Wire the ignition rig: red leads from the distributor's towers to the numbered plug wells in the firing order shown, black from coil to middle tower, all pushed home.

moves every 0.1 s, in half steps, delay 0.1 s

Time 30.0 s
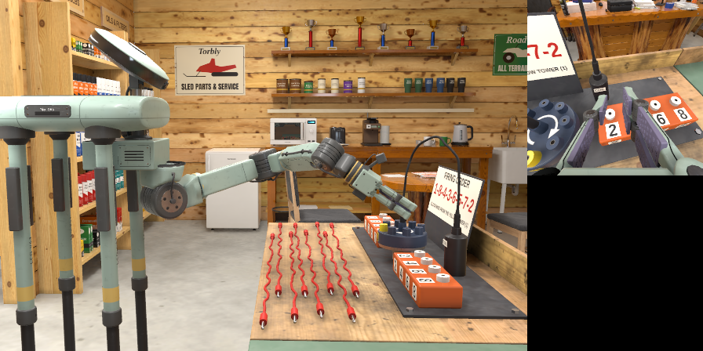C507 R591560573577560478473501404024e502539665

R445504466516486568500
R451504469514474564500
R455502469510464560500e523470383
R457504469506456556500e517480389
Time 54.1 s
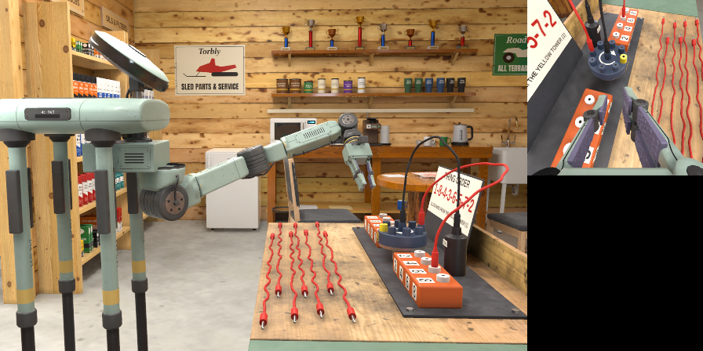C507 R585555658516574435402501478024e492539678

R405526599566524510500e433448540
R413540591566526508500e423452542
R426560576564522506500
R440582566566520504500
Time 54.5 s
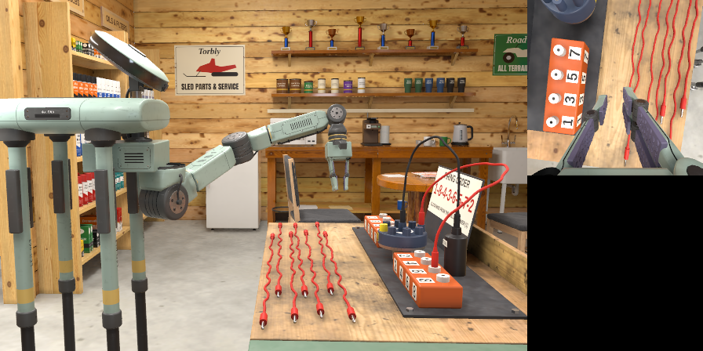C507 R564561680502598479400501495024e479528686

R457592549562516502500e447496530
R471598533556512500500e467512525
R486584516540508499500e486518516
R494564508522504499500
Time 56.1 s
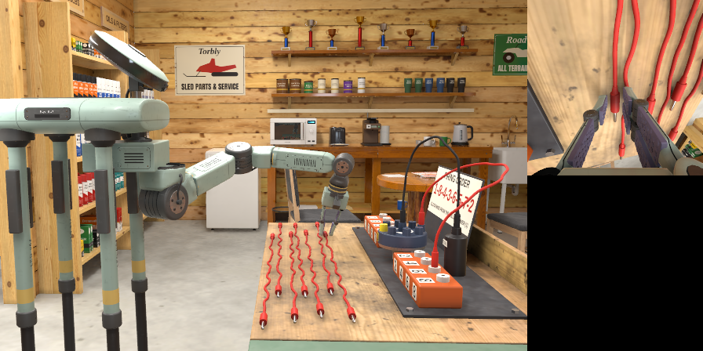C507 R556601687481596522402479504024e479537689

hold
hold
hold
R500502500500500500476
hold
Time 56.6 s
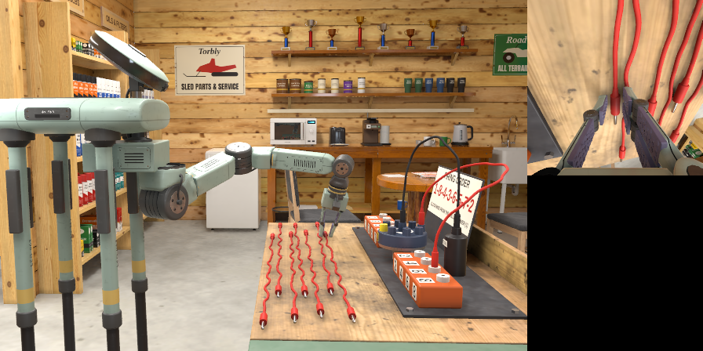C507 R556602687481596522402480505024e479538690

hold
hold
hold
hold
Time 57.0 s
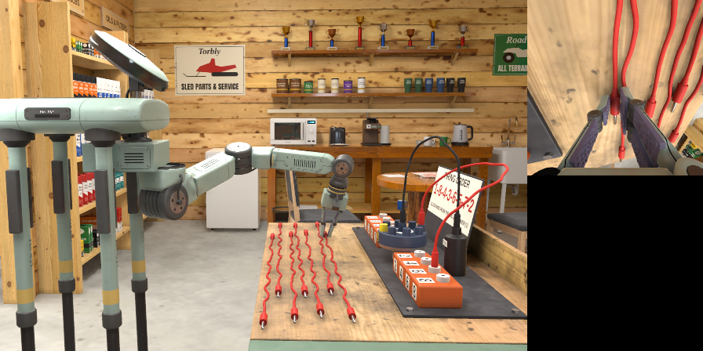C507 R556602687481596521402479505015e479538690

hold
hold
R502488500
R504464500
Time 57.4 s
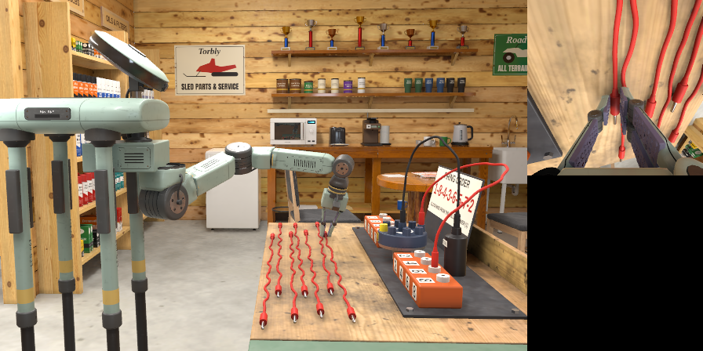C507 R556602687481596521402479505015e479538690

R504446500492498500500
R504448498478492501500
R504458498460486499500
R504468496446482498500
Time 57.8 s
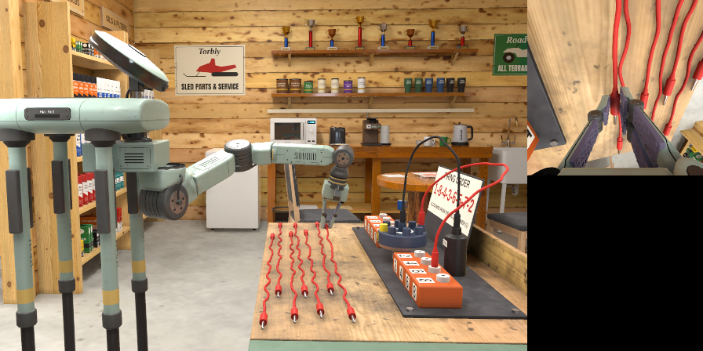C507 R557593686480597515402480504015e479535689

R504468496438480494500
R504470496438478492500
R506472496438476490500
R508472494438474488500
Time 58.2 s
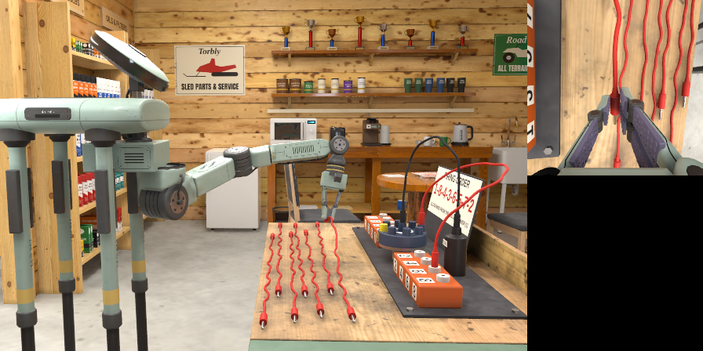C507 R558586686485595473401484498015e478542692

R512470496442472486500
R514466498443468482500
R516464498449460479500
R520462499455452479500
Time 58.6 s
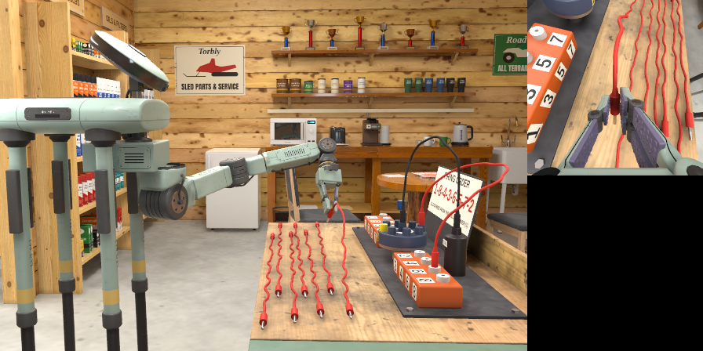C507 R560580685503576435402490484015e474551697

R526460499465446479500
R532462501475442481500
R538464501479438483500e407528533
R540470501481436481500e407522527
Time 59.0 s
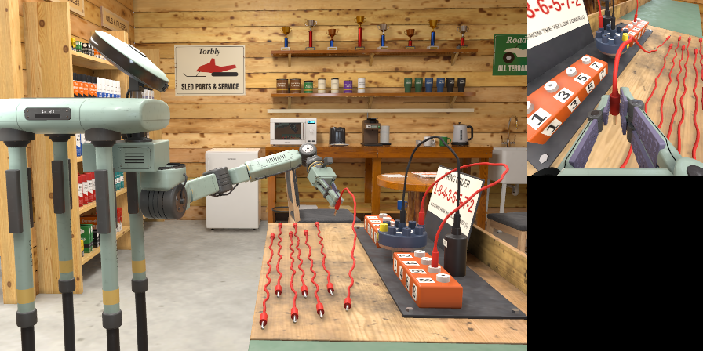C507 R565572685539555426413496451015e457560706

R542478501481438475500
R540486503481442469500
R540488501481448463500
R540490501481450457500
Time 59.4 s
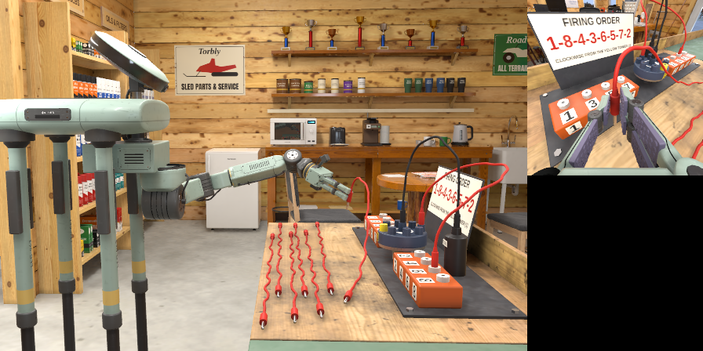C507 R574567685575536445441499419015e440566710

R542494499483454454500
R544496497487460456500
R550502493491464466500
R558508490495470482500
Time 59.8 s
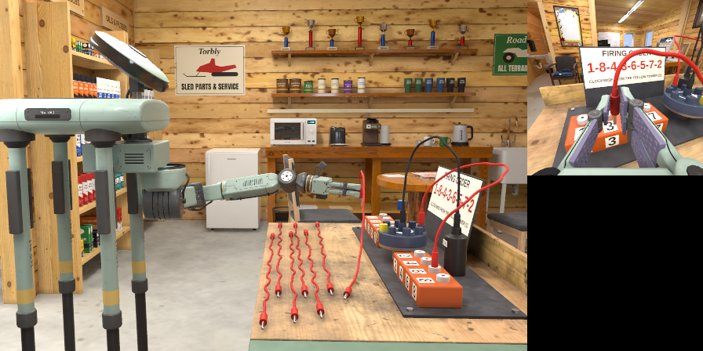C507 R582565686595505470470501405015e434574710

R564516490502478510500e573316482
R574526494507486540500e593296453
R570524494507492546500e590338441
R560516492505496528500e575416454
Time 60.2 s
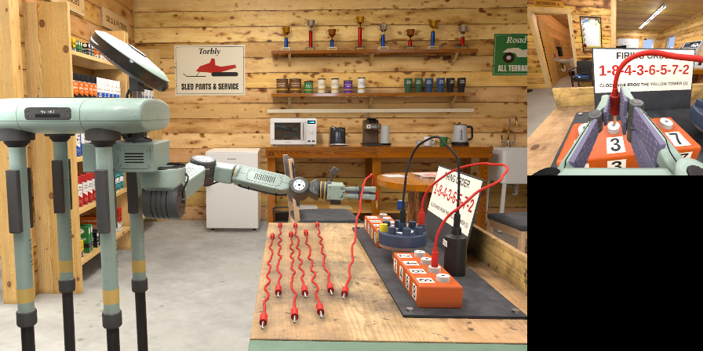C507 R593567685599503485485500401015e447545707

R540514493e547472475
R518508497
R504504498500500502500
hold
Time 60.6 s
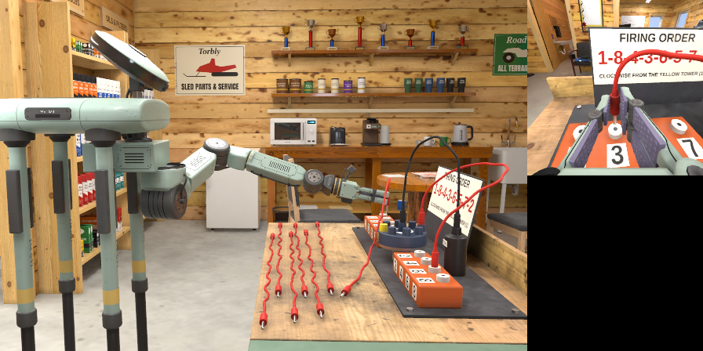C507 R604571684597521488487500401015e458535701

hold
hold
R502508498
R502518498
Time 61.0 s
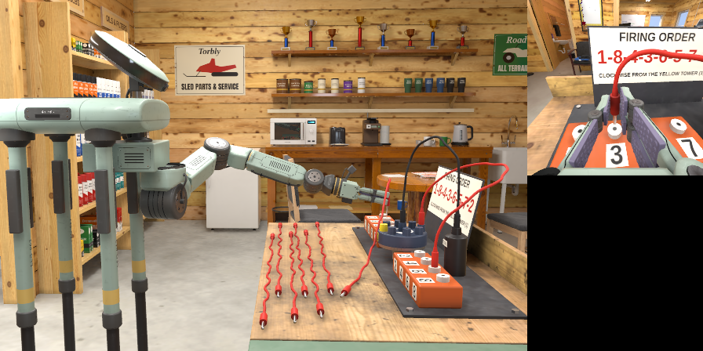C507 R604571684597521488487500401015e458534700

R502528498
R500530500
R500534500
R498542500
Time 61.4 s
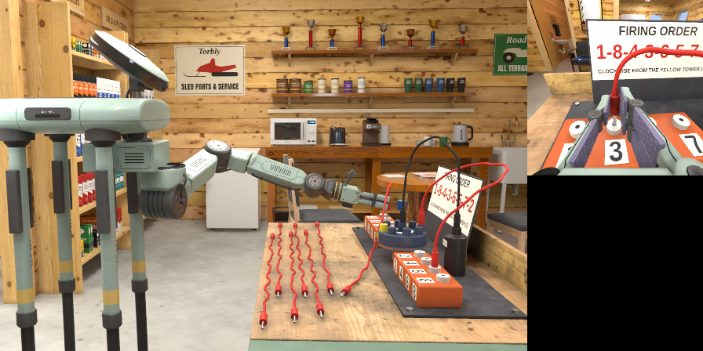C507 R605575683597521488487500401015e459537701

R502542498
R500550498
R500550498
R502556498
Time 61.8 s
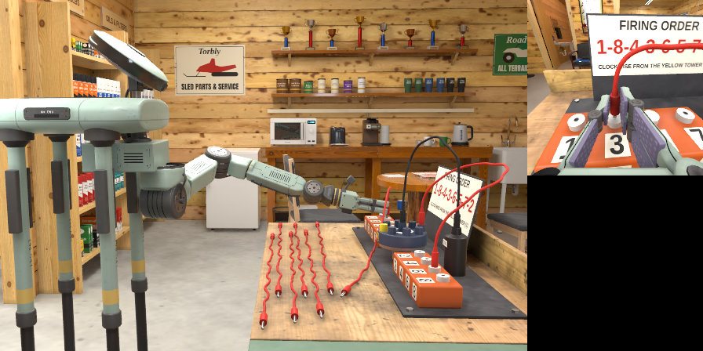C507 R604580684598518488488501401015e459543703

R502544498
R502540498
R502530496
R502518496
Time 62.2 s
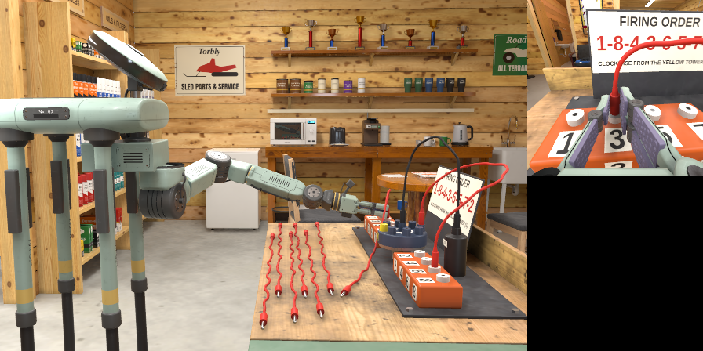C507 R604583684598517488488501401015e459547703

R502508496
R502498496
R502496496
hold
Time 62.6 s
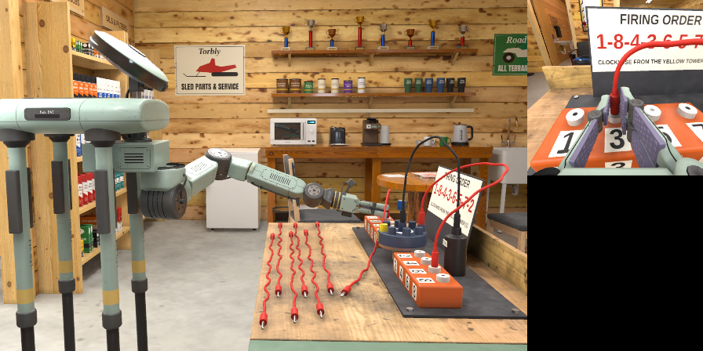C507 R604582684597520488488500401015e459543703

R502496496
hold
R500500500500500500500
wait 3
R500500498500500500510
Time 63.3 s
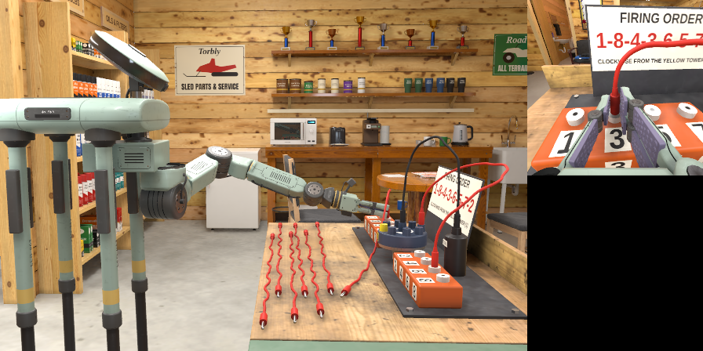C507 R604582684597521488488500401015e459542702

R500500498500500500509
R500500500
hold
hold
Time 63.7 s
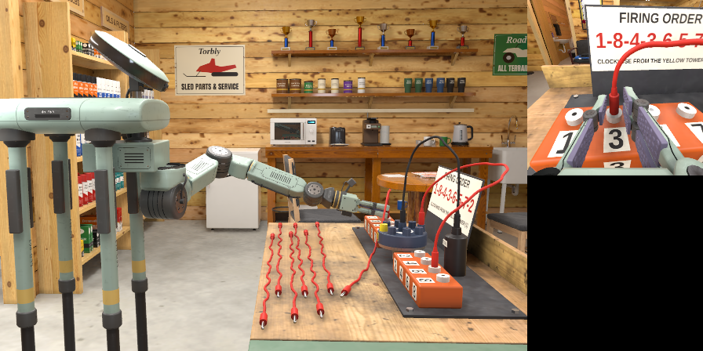C507 R604582683597521488488500401025e459542702

R480490503500502500500
R456480503
R426458508500500496500
R408440511498500492500
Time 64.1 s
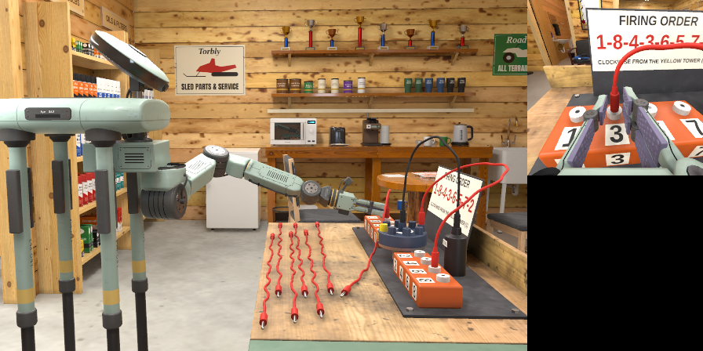C507 R600581684597521487487500401024e455540703

R400420509498502484500
R402404499497502474500
R417410460497496468500
R436430418497490466500
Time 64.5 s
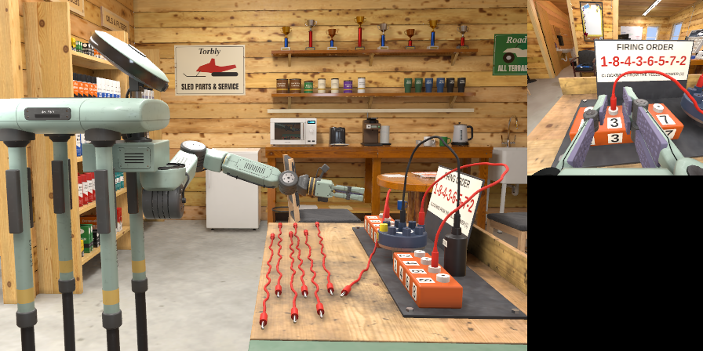C507 R581565685599511487487500401024e433538707

R453454391497484470500e508468488
R465472391497476474500e540500497
R475484397499466482500e572526504
R479490399500460488500e608522495
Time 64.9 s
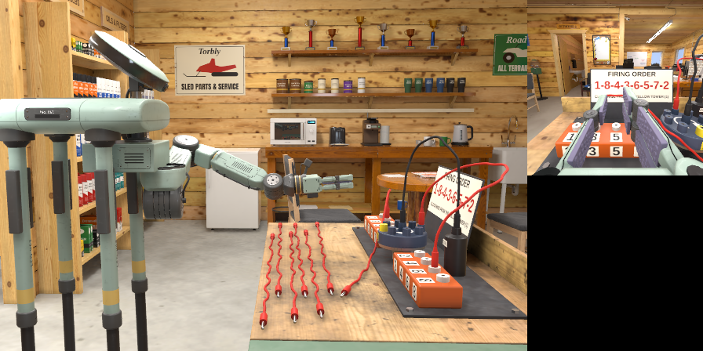C507 R570554667599490498498500400024e431532705

R481494397500456498500e643524478
R481498395498454508500e667518455
R483504390493458522500
R483504390487466534500
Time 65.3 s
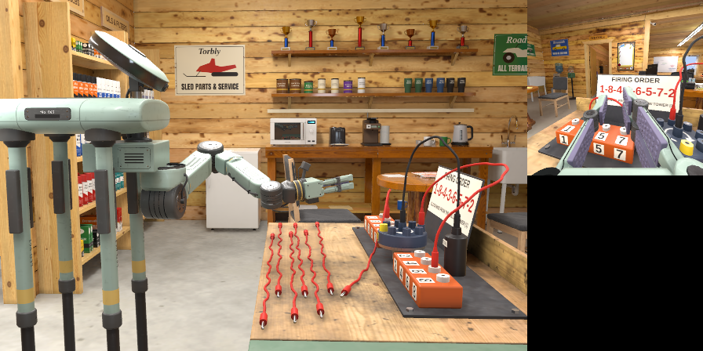C507 R565553646595488528528500404024e458537701

R483504390481480547500
R485506390476492557500e592482421
R487508400474504561500e562486440
R487506406474514563500
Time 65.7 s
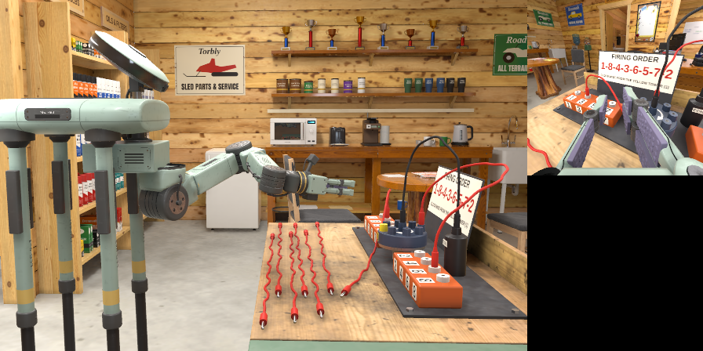C507 R562554624588521542543500410024e483535685

R488510416476520563500
R490510416476522563500e535504463
R488512416478522563500e529482455
R486510416480520565500e534484447
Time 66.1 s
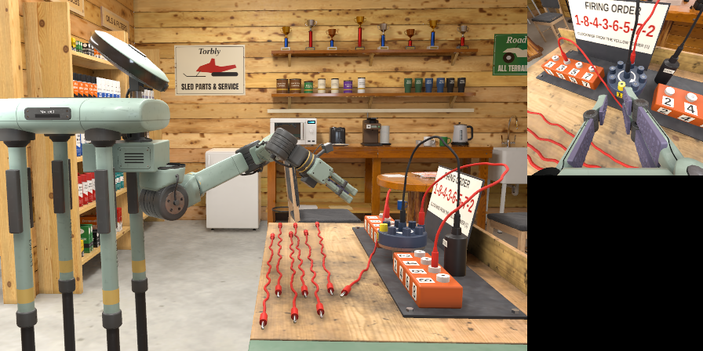C507 R559556606573563525532501405024e492535676

R483512414482516567500e550496427
R483518410484510566500e553498412
R483520402484496564500e547484399
R483522398484480559500e545490391
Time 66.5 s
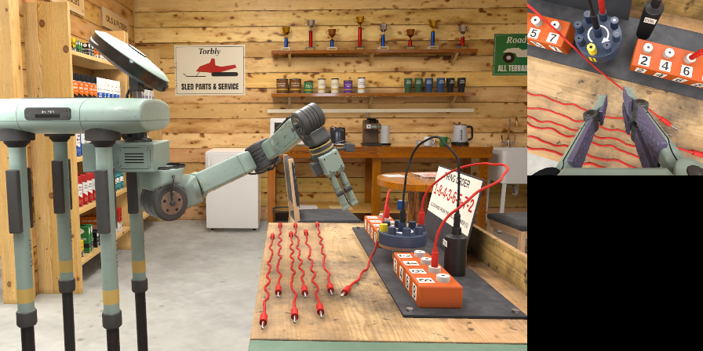C507 R556558588538592508520500402024e501533662

R483526398484464553500e541508395
R485532400483450545500
R487534412483442531500
R488538418485438522500
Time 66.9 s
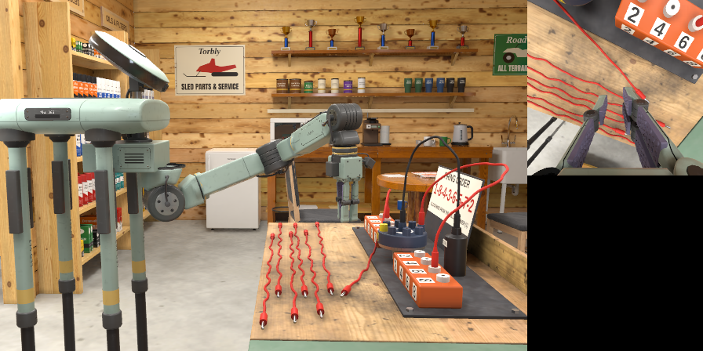C507 R553563569503600502537500407024e510533640

R490546426484436516500e513530478
R492556432484434514500e510532494
R494566444484434510500e508538512
R497574456486436506500e507544524
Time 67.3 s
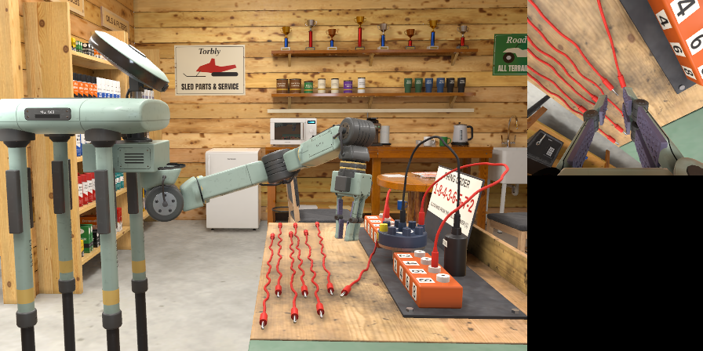C507 R550573551488598487577501437024e513540633

R497568472490454504500e505540524
R498554486494476502500e503530518
R500532496
hold
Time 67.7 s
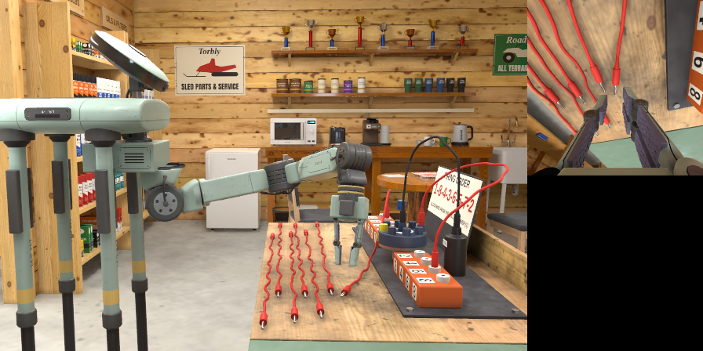C507 R549586544490597476594501465024e514548637

hold
hold
R508534514500506498500
R515564528498512498500
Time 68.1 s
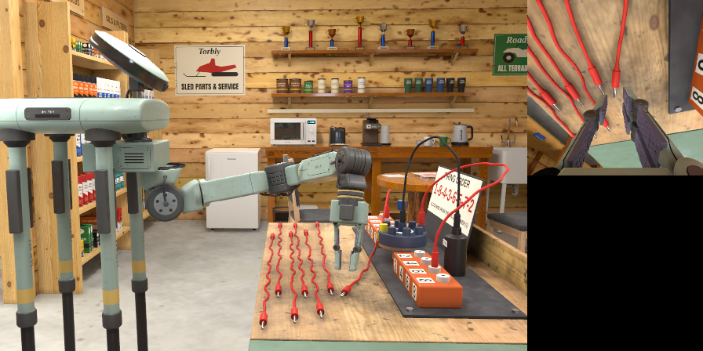C507 R550588544491597476594501466024e514548637

R513570524498510500500
R506548510500506500500e500520508
R500528500
R500518500
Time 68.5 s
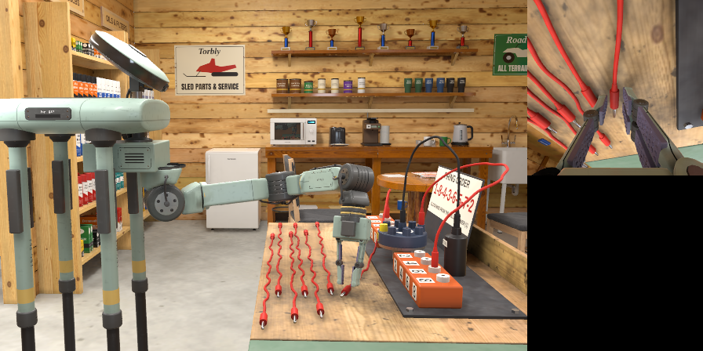C507 R552599548490596476592500460024e514555641

hold
hold
hold
R500500500500500500476
hold
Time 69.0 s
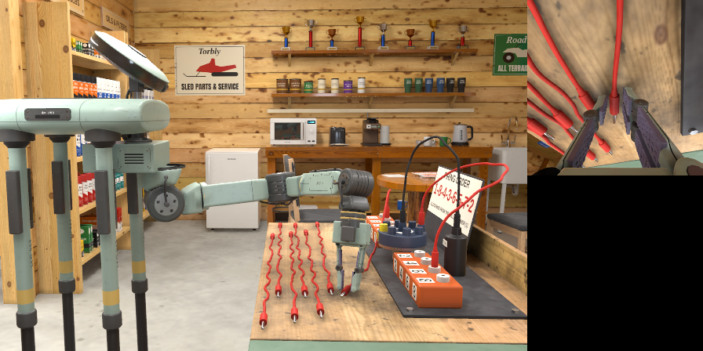C507 R552602548490597476591500460024e514556641

hold
hold
hold
hold
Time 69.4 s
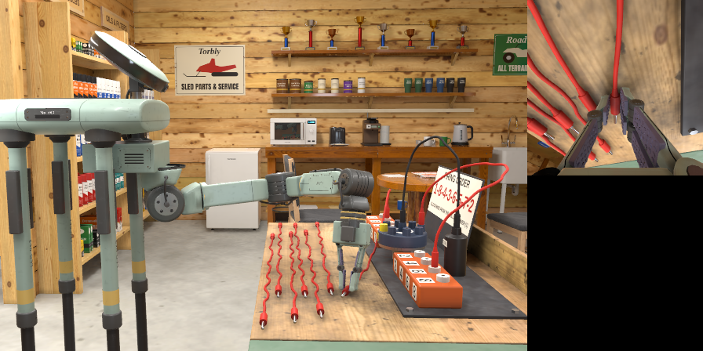C507 R552602548490597476591500460015e514556641

hold
hold
R500496500
R500472502
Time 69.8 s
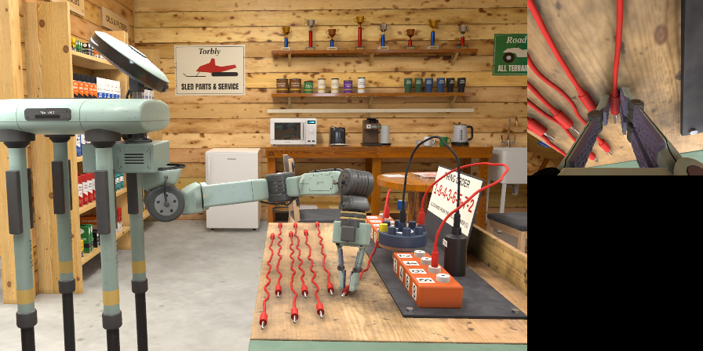C507 R552602548490597476591500460015e514556641

R502442510502502498500
R507416528518514489500e496436484
R509408546535526481500e491410470
R514412562545536475500e485404472
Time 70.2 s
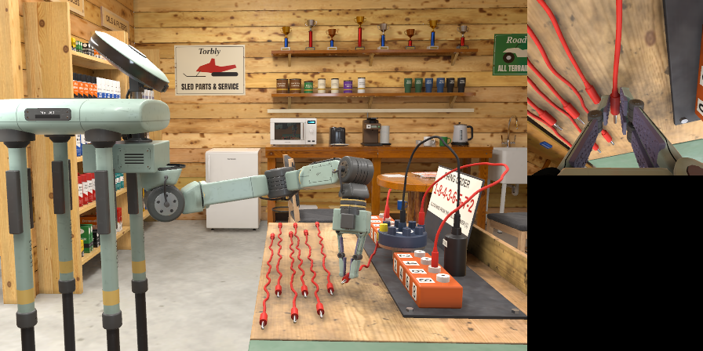C507 R552592551492598480590499456015e514550640

R518426575549540469500e480414487
R523436587545544465500e473428519
R523446595541548463500e467438545
R527452607535550461500e458448575
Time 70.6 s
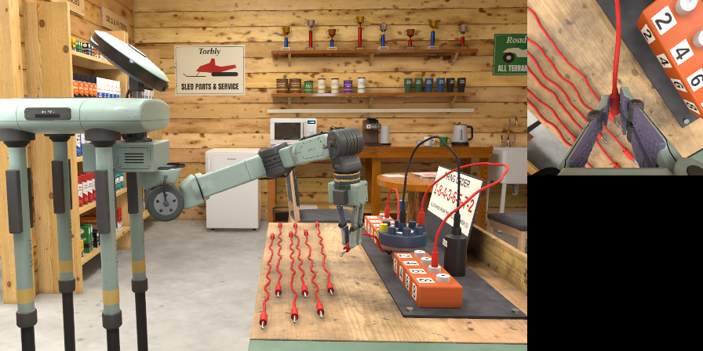C507 R556576565512599511574499433015e510533638

R529458615531548461500e447460598
R532464623529544457500e441482616
R532468629529538449500e438508626
R531474617526528443500e441534620
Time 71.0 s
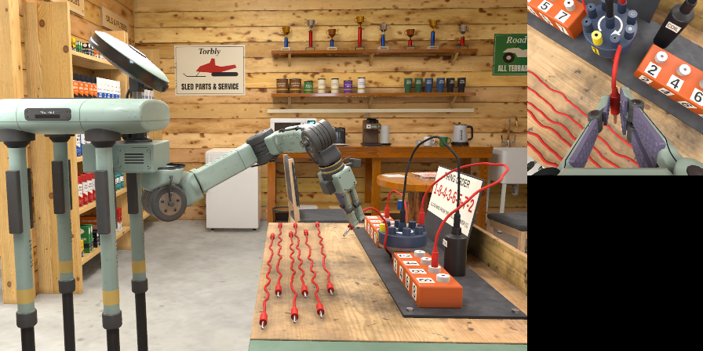C507 R562567589546586523547499412015e500525658

R533476609526522437500e437544614
R535476601522520433500
R535476597518524435500
R541478599512534442500
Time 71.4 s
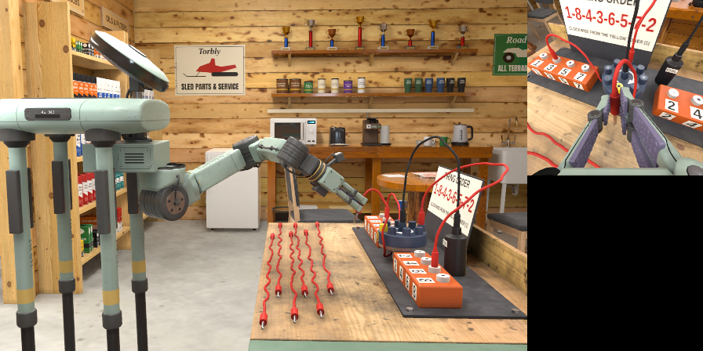C507 R568562611580555525530499405015e487532681

R547480595509542454500
R558486578503548470500
R570494554502550484500e421550550
R586506515500554494500e470506515
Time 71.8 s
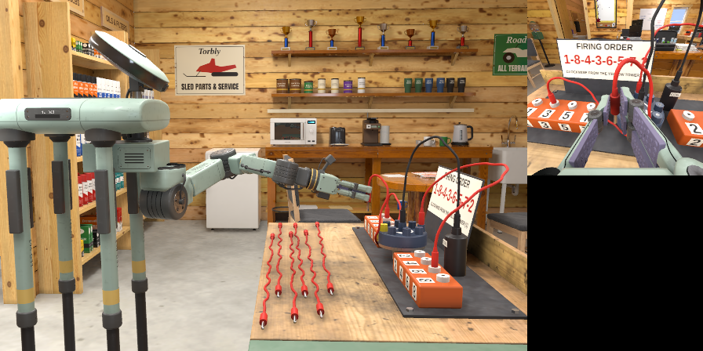C507 R578558630597524502503500400015e464544701

R595514479500554502500e522468483
R599512461500542504500e557448460
R599508459500530504500e576448446
R577504466e567468452
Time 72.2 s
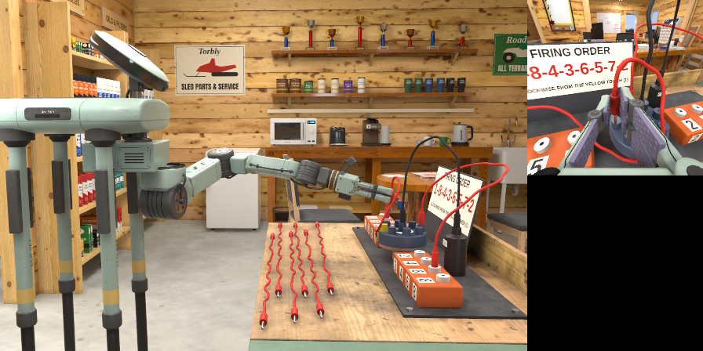C507 R596560628592523469468501405015e465541699

R557500474
R534498485
hold
R502498500498500500500
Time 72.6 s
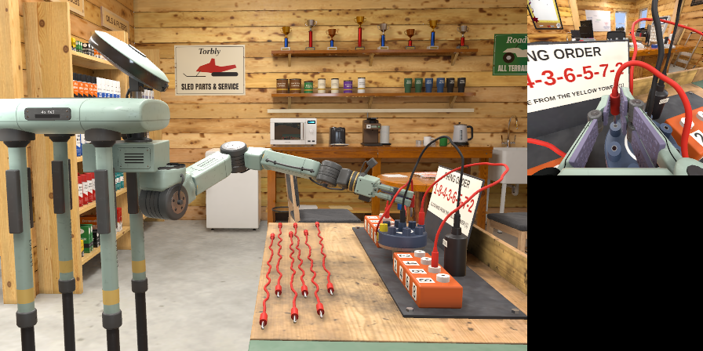C507 R607561624590524463462501408015e476537692

hold
hold
hold
R504510498
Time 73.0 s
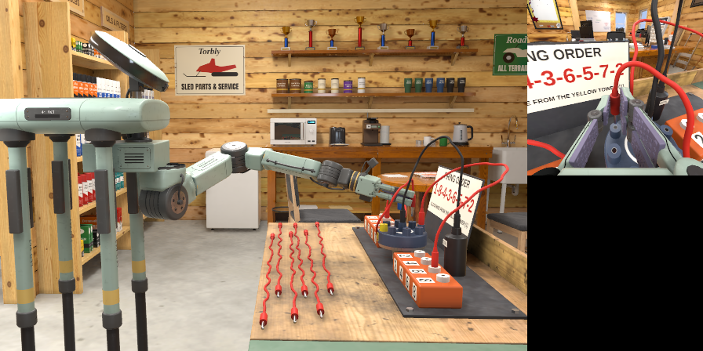C507 R608561623590524463462500408015e476537692

R504520496
R504526498
R502528498
R500532500
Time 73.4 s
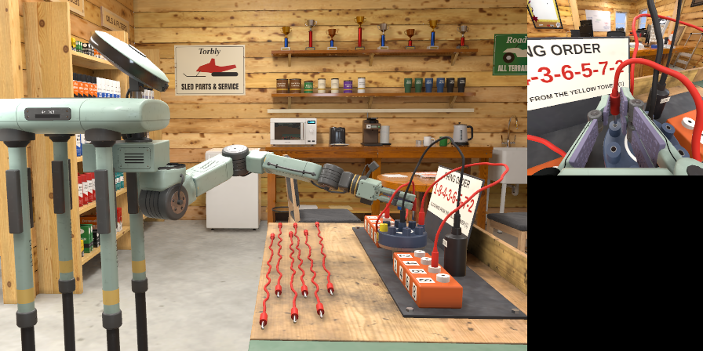C507 R609564623590524463462500408015e477540692

R500542500
R502552500
R502542498
R502548500
